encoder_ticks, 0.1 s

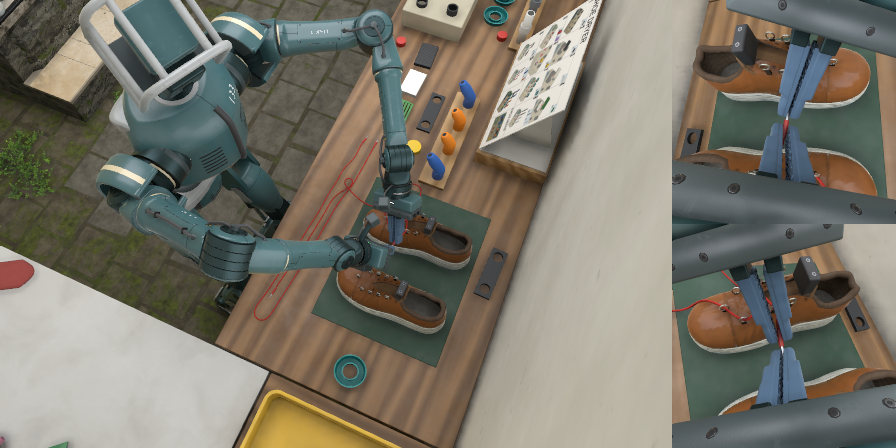R joints 116 13 -148 97 -75 -1 -18, 542 -10 120, 38 56 -73, 91 -12 39, 2. L joints 98 29 -117 91 -77 31 -49, 546 27 121, 27 -53 -80, -92 11 -38, 6. Torso joints 400. Base. Camera 676 -530 1392, -20 38 -90, 90 43 -2
3373,2192,367,3147,1193,2031,1844,2,3166,2378,720,3078,1177,2403,1496,6,400,0,0,2048

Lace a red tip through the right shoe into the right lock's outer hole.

3375,2189,363,3147,1196,2028,1845,0,3165,2378,720,3078,1178,2403,1495,0,400,0,0,2048
